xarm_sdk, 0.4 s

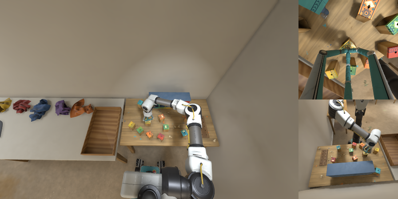R 524 54 928, 0 0 -100, -95 -31 0, 2, tips 0 -9 199, 6 3 199, -6 3 198. Base. Camera 47 1 2040, 54 4 -84, 8 -100 0
arm.set_servo_cartesian([523.9, 54.0, 927.7, -179.7, 0.0, -71.9])
arm.set_gripper_position(11)
arm.move_thumb(0.0, -8.5, 198.6)
arm.move_index(6.3, 2.9, 198.7)
arm.move_middle(-6.3, 3.2, 198.5)
base.move(0.0, 0.0, 0.0)

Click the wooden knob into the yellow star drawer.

arm.set_servo_cartesian([523.8, 53.7, 913.6, -179.7, 0.0, -71.9])
arm.set_gripper_position(25)
arm.move_thumb(0.0, -9.3, 198.7)
arm.move_index(8.5, 4.0, 199.6)
arm.move_middle(-8.1, 4.0, 199.4)
